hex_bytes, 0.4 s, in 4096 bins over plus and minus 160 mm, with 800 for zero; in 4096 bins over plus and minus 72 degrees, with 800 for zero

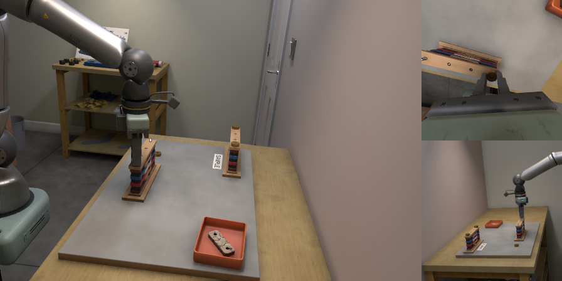R -152 375 769, 0 100 0, 28 0 -96, 23. Base. Camera 501, 3 38 93, 100 -8 0

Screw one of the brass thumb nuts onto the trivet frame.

8008008007FF8008D9CF6800800800
